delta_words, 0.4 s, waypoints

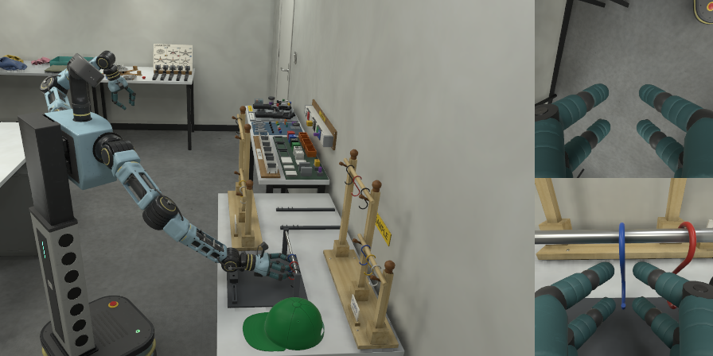R 129 995 1390, 98 17 10, 10 1 -100, 15, tips 19 -16 131, 19 16 131, -19 16 131, -19 -16 131. L -629 607 2089, 30 94 18, -81 34 -48, 25, tips 18 21 131, 19 -21 131, -19 -21 131, -19 20 131. Base. Camera 1060, 2 42 91, 100 -5 0

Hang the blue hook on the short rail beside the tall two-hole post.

R left 1 up 1 away 1 open 1t500499500i500500500m500500500r500499500 L right 0 tipaway 0 open 1t500500500i500500500m500500500r500500500 B500500500
